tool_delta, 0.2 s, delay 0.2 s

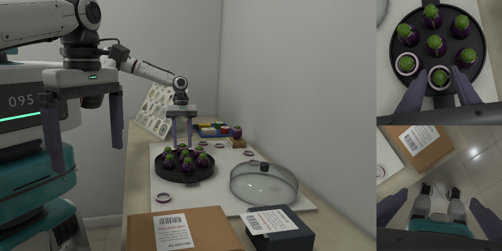R -191 197 467, 0 100 0, -52 0 -85, 128. L -16 368 973, 6 91 -42, -99 0 -15, 49. Base. Camera 455, 1 28 96, 100 -2 0

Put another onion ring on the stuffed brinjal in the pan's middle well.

R500500500 L499501500500500500510 B500500500
